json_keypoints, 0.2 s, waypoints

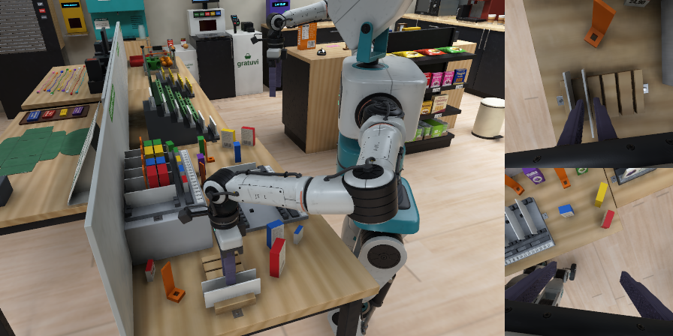R 400 -334 291, 0 0 -100, 0 -100 0, 128. L 383 481 61, 0 0 -100, 50 -86 0, 20. Base. Camera 176 1070 706, 20 -85 -49, -98 -22 -3
{"right": {"points": [400.2, -334.0, 410.9, 400.2, -259.9, 290.9, 400.3, -407.9, 290.9]}, "left": {"points": [383.5, 480.5, 180.7, 393.0, 463.5, 60.6, 373.0, 497.9, 60.7]}, "base": [0.0, 0.0, 0.000]}

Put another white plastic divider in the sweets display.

{"left": {"points": [383.3, 481.9, 167.1, 388.8, 472.7, 47.2, 378.7, 490.0, 47.0]}, "base": [-0.2, 0.0, 0.000]}
